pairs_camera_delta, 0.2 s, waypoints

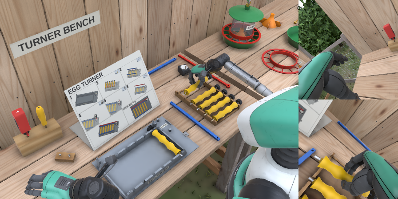R 236 -76 1567, 0 72 70, -72 -49 50, 18, tips 15 28 124, 23 61 125, 6 61 125, -10 40 60, -21 40 55. L -272 261 879, -42 55 73, 84 54 8, 96, tips 15 12 123, 21 -106 124, 4 -106 125, -13 -107 122, -28 -104 102. Base. Camera 1123, 1 -72 -70

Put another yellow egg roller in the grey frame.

R: position x=-25 y=+21 z=-42 rotation rx=+0.1 ry=-7.9 rz=-7.7 grip=-15 thumb thumb_x=+2 thumb_y=+26 thumb_z=-9 index index_x=-2 index_y=-14 index_z=-5 middle middle_x=+0 middle_y=-13 middle_z=-6 ring ring_x=+0 ring_y=+0 ring_z=-2 little little_x=+0 little_y=+0 little_z=-2 | L: position x=+0 y=+0 z=+0 thumb thumb_x=+0 thumb_y=+0 thumb_z=+0 | base forward=+0 left=+0 turn_left=+0.0
